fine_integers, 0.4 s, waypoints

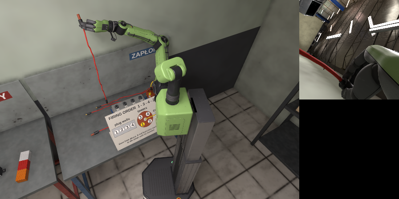R 504 -425 837, 95 -25 21, 18 93 33, 15, tips 13 31 124, 24 61 126, 6 61 125, -10 43 56. Base. Camera 214 634 1348, -5 -66 -75, -100 9 -1
50382,-42542,83734,4068,13006,694,1463,1345,3124,12424,2380,6084,12584,625,6091,12465,-993,4326,5586,0,0,0

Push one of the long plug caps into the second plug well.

43992,-39758,83769,568,14154,3690,46,1692,5410,11630,2193,4708,12073,573,5213,12082,-992,4334,5589,0,0,0
